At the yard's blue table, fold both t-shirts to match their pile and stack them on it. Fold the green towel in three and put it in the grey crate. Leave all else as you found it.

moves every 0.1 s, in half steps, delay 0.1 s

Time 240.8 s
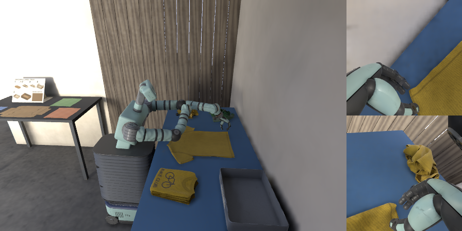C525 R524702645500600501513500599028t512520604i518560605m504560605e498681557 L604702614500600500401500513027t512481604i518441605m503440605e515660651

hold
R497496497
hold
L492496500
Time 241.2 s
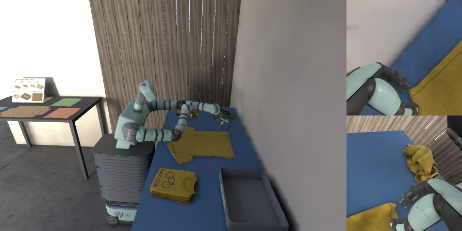C525 R524702645500600500512500599028t512520604i518560605m504560605e498680557 L604702614500600500401500513027t512481604i518441605m503440605e515660652

L490496499
hold
hold
hold
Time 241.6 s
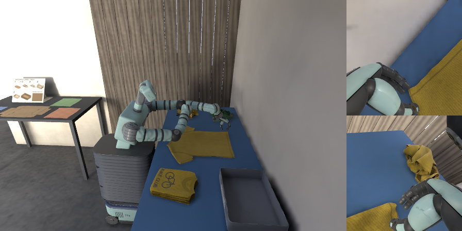C525 R524702645500600500512500599028t512520604i518560605m504560605e498681557 L604702614500600500401500513027t512481604i518441605m503440605e515660653

R497508495 L492508498
R497520495 L492518500
R497524495 L492522500
R497522495 L494522500
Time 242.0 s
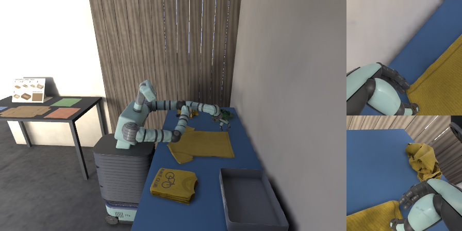C525 R524705645500600500512500599028t512520604i518560605m504560605e498682557 L603705614500600500401500513027t512481604i518441605m503440605e515661654

R499516498 L494516498
R498510499 L494510498
R496504499 L494504500
R497500497 L494500500
